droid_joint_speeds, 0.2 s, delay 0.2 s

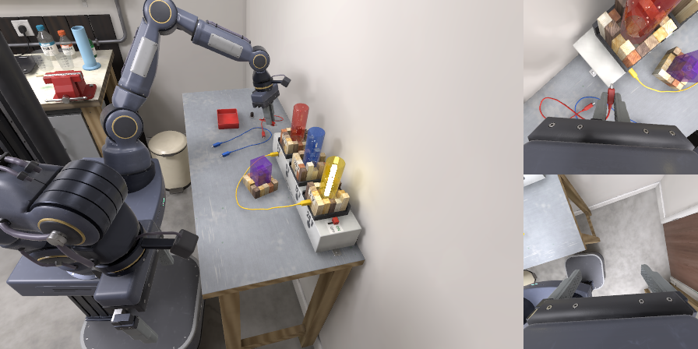R joints -9 -15 -17 103 -23 81 -8, 313 -369 294, 14 0 -99, 0 -100 0, 110. L joints 30 27 19 85 -21 55 -39, 532 350 140, 22 -14 -97, -54 -84 0, 12. Torso joints 508. Base. Camera 452 -573 754, 5 72 -70, 100 -3 4

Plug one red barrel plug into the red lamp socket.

[0.00, 0.00, 0.00, 0.00, 0.00, 0.00, 0.00, 0.00, -0.79, -0.09, -0.36, 0.46, -0.46, -0.28, 1.90, 1.00, 0.000, 0.000, 0.000, 0.00]
